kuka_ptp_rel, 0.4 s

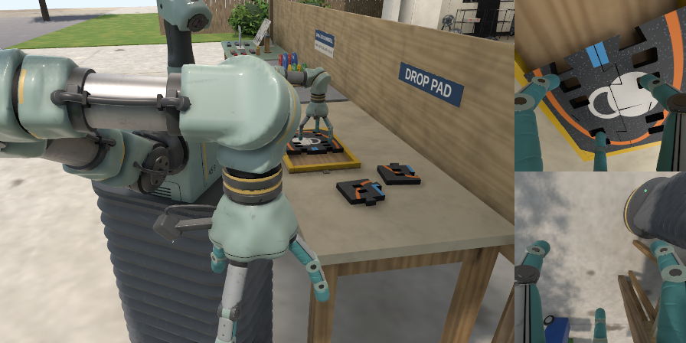R joints -9 124 17 109 -88 103 84, 364 -415 1158, 0 0 -100, 0 100 0, 142, tips 0 -82 147, 71 41 147, -71 41 147. L joints 92 109 -100 75 -119 99 155, 162 752 913, 0 0 -100, -78 -63 0, 121, tips 0 68 147, 59 -34 146, -60 -34 146. Torso joints 373. Base. Camera 495 -722 1498, -34 83 -45, 93 37 -2

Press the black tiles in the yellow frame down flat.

R: PTP_REL {A1 0.21, A2 0.51, A3 0.14, A4 -0.65, A5 0.34, A6 0.62, A7 -0.72}
L: PTP_REL {A1 -0.29, A2 5.17, A3 1.90, A4 4.16, A5 -1.86, A6 1.94, A7 7.13}
SET_torso({t1 -5.4})
